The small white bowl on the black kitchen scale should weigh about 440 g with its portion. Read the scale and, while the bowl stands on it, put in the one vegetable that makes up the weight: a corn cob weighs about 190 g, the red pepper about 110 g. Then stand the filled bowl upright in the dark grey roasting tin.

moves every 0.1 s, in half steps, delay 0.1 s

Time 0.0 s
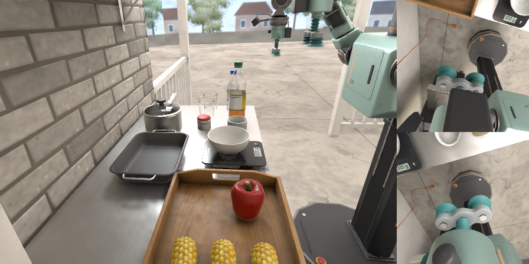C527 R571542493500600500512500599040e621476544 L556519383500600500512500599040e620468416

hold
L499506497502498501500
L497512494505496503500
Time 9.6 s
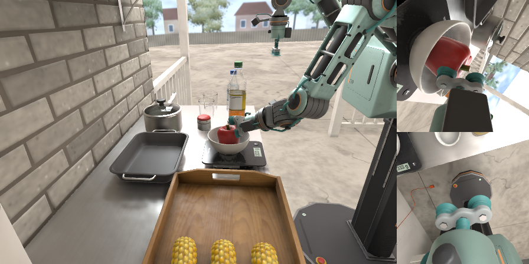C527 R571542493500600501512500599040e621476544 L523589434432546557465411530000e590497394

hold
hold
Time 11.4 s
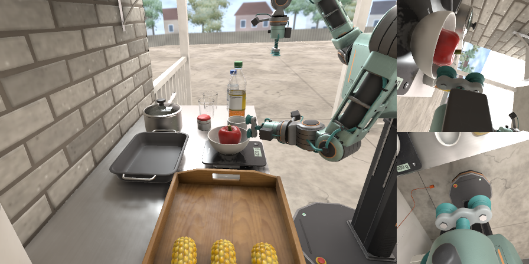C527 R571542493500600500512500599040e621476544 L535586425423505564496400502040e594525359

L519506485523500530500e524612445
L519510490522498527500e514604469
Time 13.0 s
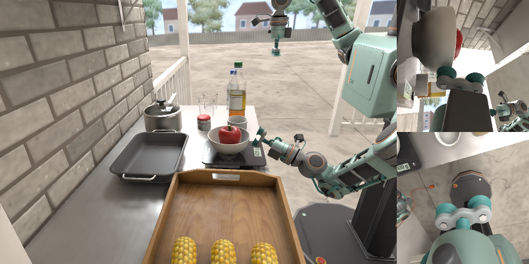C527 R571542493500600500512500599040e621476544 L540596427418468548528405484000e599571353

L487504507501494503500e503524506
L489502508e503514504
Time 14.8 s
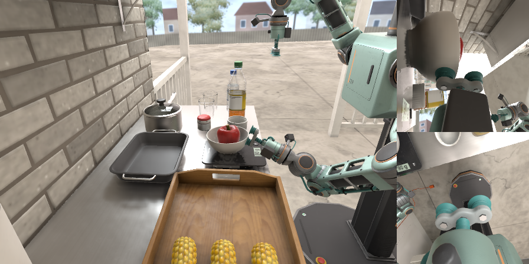C527 R571542493500600500512500599040e621476544 L535594429420459543536409480000e603581354

L496482503510500523500e496532521
L496486503510500521500e497526519
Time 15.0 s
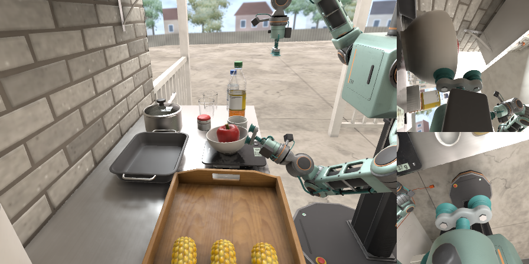C527 R571542493500600500512500599040e621477544 L535593429422452541542412477000e603584355

L499490502507498517500e500520513
L502494501507498513500e500514509
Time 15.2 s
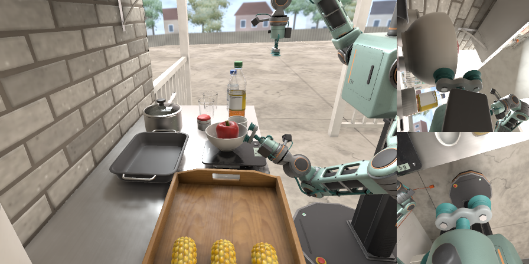C527 R571542493500600501512499599040e621476544 L535592429425448540546415476000e604586356

L502496501506500510500
hold
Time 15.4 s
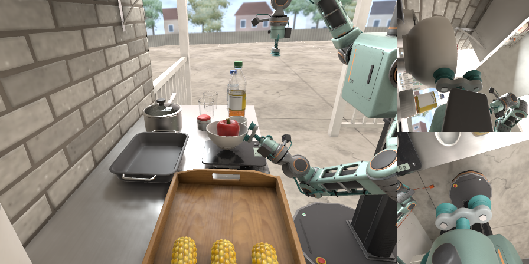C527 R571542493500600501512500599040e621476544 L535591429425447540547415475000e604586357

hold
hold
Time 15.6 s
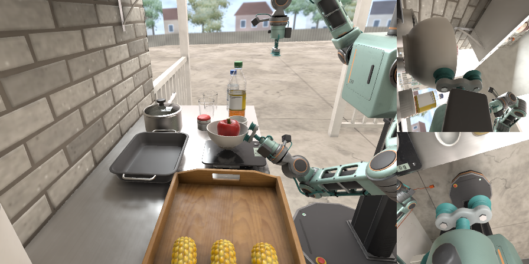C527 R571542493500600501512500599040e621476544 L535591429426446540548416475000e604586357

L499496502
L499494502504500509500
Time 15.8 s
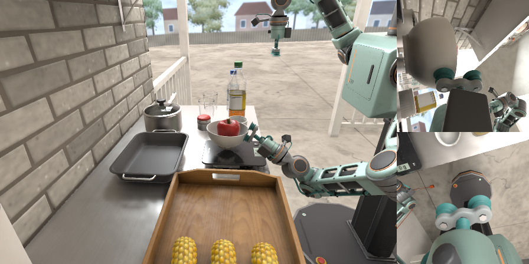C527 R571542493500600501512500599040e621476544 L535591429426446540547416475000e604586357

hold
L502496501
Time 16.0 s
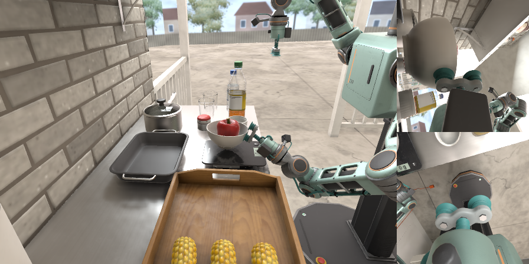C527 R571542493500600501512500599040e621476544 L535591429426446539548416475000e603586357

L502496501
hold
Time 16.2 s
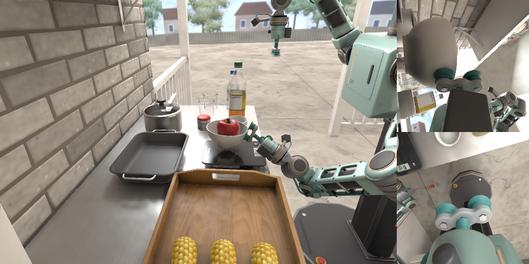C527 R571542493500600501512500599040e621476544 L535591429426446539548416475000e603586357

hold
L499490502
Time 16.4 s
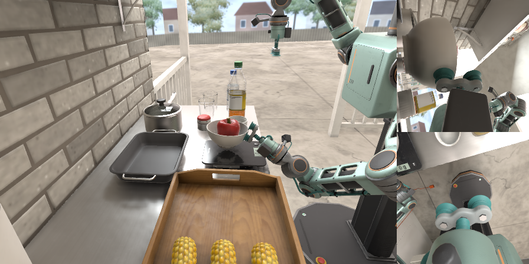C527 R571542493500600501512500599040e621476544 L535591429426446539548416475000e603586357

L496480503503500506500e506498492
L489468503e509494487
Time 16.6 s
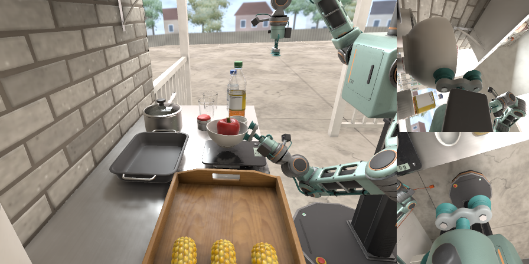C527 R571542493500600501512500599040e621476544 L534589429426446540547416475000e604586356

L480456503503500506500e507492486
L466448500e501488489
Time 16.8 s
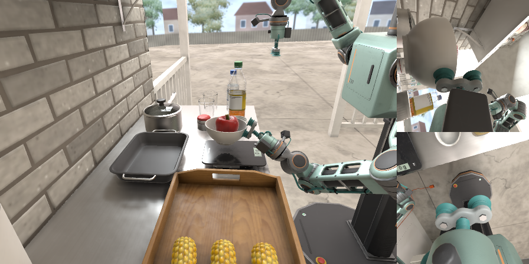C527 R571542493500600501512500599040e621476544 L532585430425447540547415475000e605585354

L453444496503498506500e492480494
L446442492e486474497
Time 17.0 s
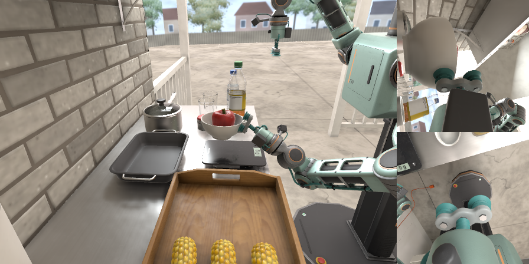C527 R571542493500600501512500599040e621476544 L527579429425447540547415476000e604582354

L442442490e478468502
L439444491503496506500e478468504
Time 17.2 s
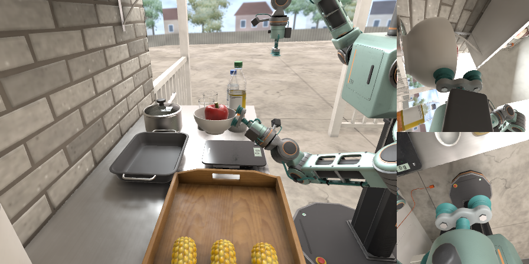C527 R571542493500600501512499599040e621476544 L521573428425447540546415476000e602578354

L438446493e478474509
L433456494505492507500e474486520
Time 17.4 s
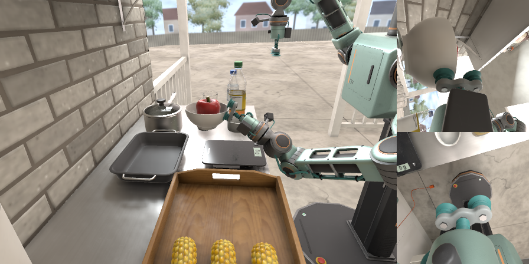C527 R571542493500600501512499599040e621477544 L514567427424448539546415477000e600575354

L427470498504488509500e470496532
L418484502503486506500e462506548
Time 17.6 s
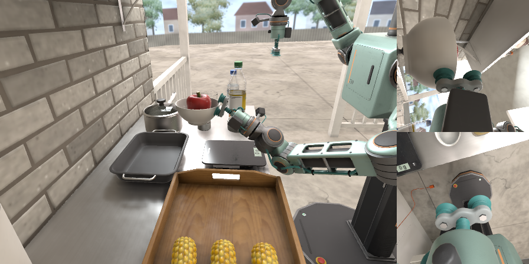C527 R571542493500600501512499599040e621476544 L506564426422448535548415478000e596574358

L411494506503482506500e459514557
L411498506503480506500e458518568
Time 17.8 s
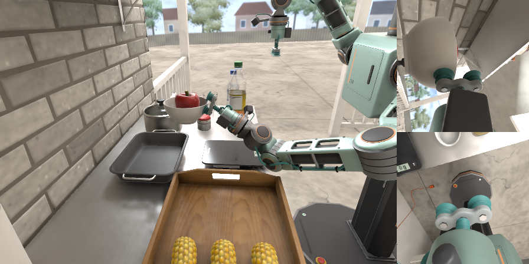C527 R571542493500600501512500599040e622477544 L496564426420448531548414482000e591575363

L411496506504480509500e459516574
Re495496504 L416496506504480509500e463514575
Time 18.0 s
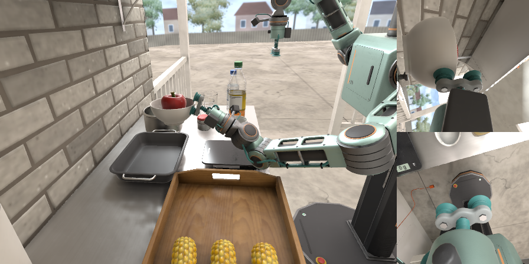C527 R571542493500600500512500599040e622477543 L486563427418448525550415485000e586576371

L425498506503482506500e468514578
Re495494504 L444498504503486506500e479510561
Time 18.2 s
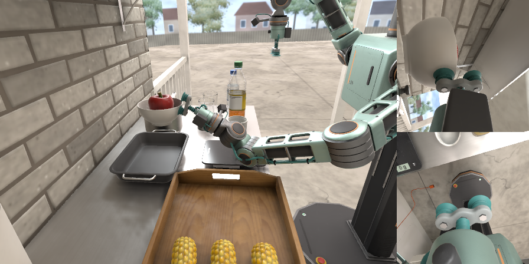C527 R571542493500600500512500599040e622477543 L477563427417448519551415488000e582577379

L466498505503492508500e487510543
Re496496503 L486494502e494504524
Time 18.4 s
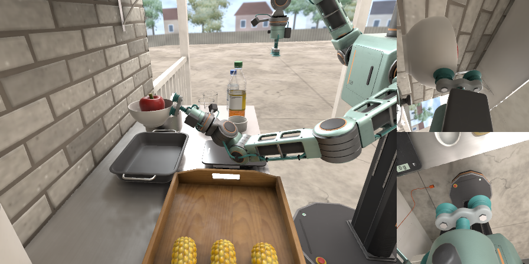C527 R570542493500600500512500599040e622477543 L473564428416448516551414489000e580577384

L497496501503498508500e503506515
Re494492503 Le503504508
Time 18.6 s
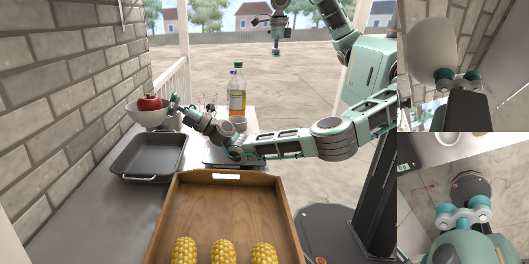C527 R571542493500600500512500599040e622477543 L472563427416448516550414489000e580577384

Re495494504 Le503508506
hold
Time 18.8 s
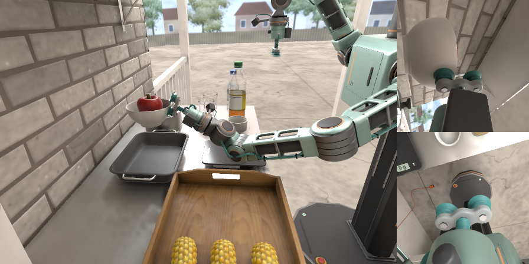C527 R571542493500600500512500599040e622478543 L472564427416449515550414489000e580577384

L502498501500500509500
L502496501500500509500
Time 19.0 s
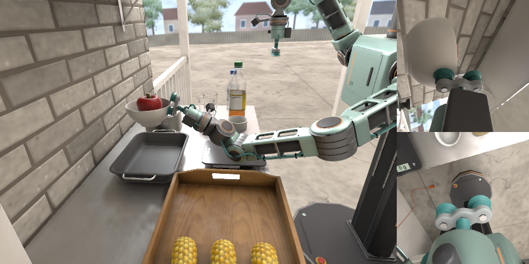C527 R571542493500600501512500599040e622478543 L472564428416448516551414490000e580578384

Le495484502
L502496501e489468503
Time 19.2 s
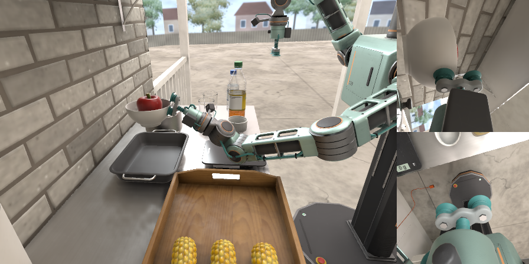C527 R571542493500600501512500599040e622478543 L472564428416448516551414490000e580578385

Le484450505
Le478434509
L503498499e473418513
Le467400519
L501498498e463388524
Le463388524
L502498496e463388524
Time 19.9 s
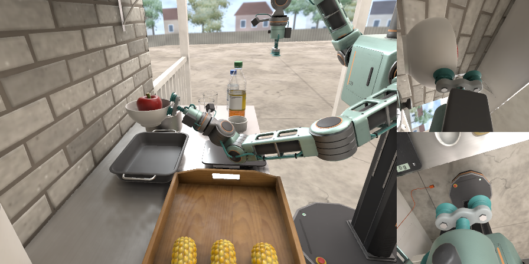C527 R571542493500600501512499599040e622478543 L472564428416448516551414490000e580578385

Re500500500 Le449338550
Re495492504 Le459344553
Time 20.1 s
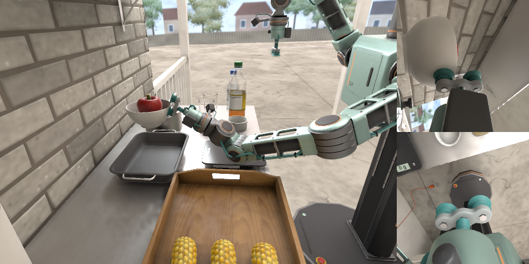C527 R571542493500600501512499599040e623480542 L472568431415450517549413489000e576569386

Re489486508 Le470374557
Re490490511 L502498496498498499500e479410554
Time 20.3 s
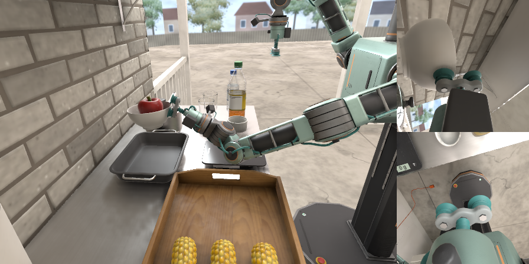C527 R571542493500600500512500599040e623479542 L472563427417446516553416489000e575564388

hold
hold
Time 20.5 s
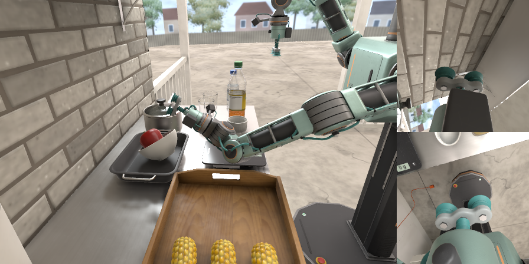C527 R571542493500600501512499599040e622478543 L472563428417448517551415489000e573554393

hold
hold
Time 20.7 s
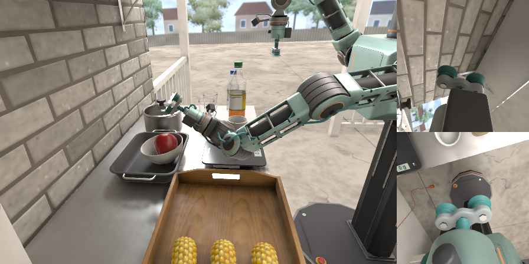C527 R571542494500600500512500599040e622478543 L472563428416448517552415490000e572553394

hold
hold
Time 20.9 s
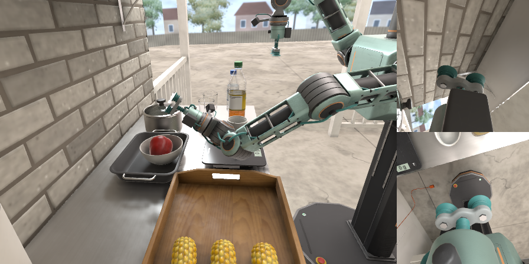C527 R571542493500600500512500599040e622478543 L472563427416448516551415490000e572553394

hold
hold
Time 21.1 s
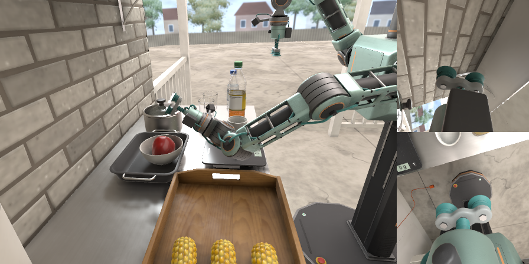C527 R571542493500600500512500599040e622478543 L472563428416448516551415490000e572553394

Re492490507 L504508500499498493540
L510518498498498487500
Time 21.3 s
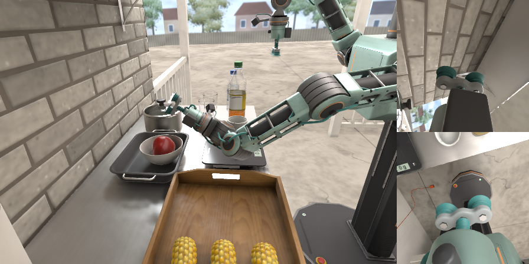C527 R571542493500600500512500599040e622477544 L472564428416448516551414490000e573551394

L519530499497498480500
L525544500495496470500
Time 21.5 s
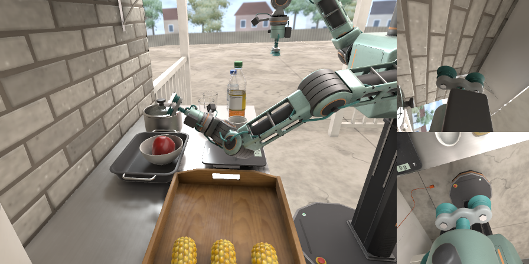C527 R571542493500600501512499599040e621477544 L474566428413454516546411492040e573548391

L528546499495496466500
L530548498496496464500
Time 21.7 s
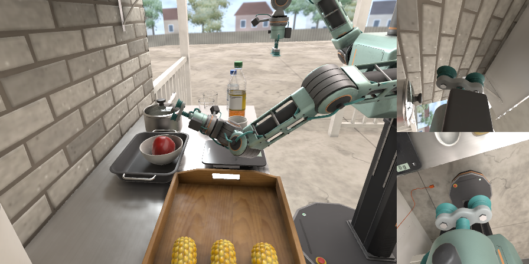C527 R571542493500600500512500599040e621477544 L477572428408465515535406494040e575544387

L530550498494496463500
L527552500493496465500
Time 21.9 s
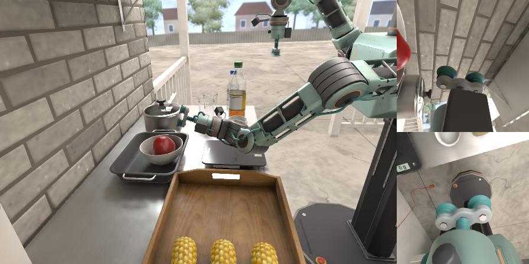C527 R571542493500600500512500599040e621477544 L480577427403478514522402496040e577540383

L520550501496498469500
L509550500496498473500
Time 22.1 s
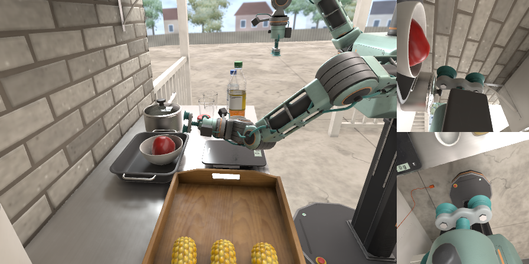C527 R571542493500600500512500599040e621477544 L483583427401491513509400499040e578538380

L497550501497498480500
L489546503498500483500
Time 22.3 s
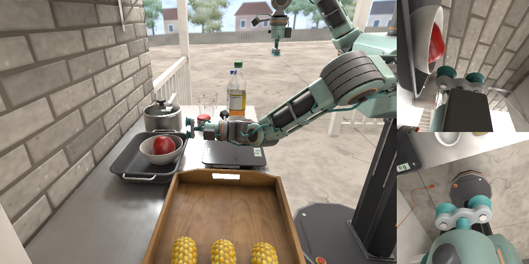C527 R571542493500600500512500599040e621477544 L483589427401500512500400500040e578540379

L485532503499500488500
L483518502
